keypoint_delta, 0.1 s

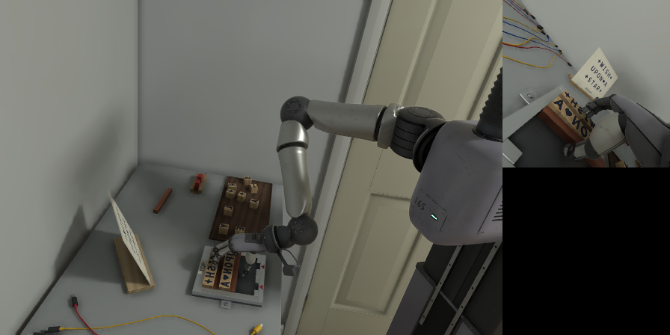R 39 664 711, -34 94 3, -94 -34 7, 57, tips 12 4 105, 20 74 106, 5 74 105, -8 34 55. Base. Camera 1495, 7 48 88, 99 -14 0

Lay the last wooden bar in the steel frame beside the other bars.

R502493500496499500504502500t500501500i500500500m500500500r500500500 B500500500
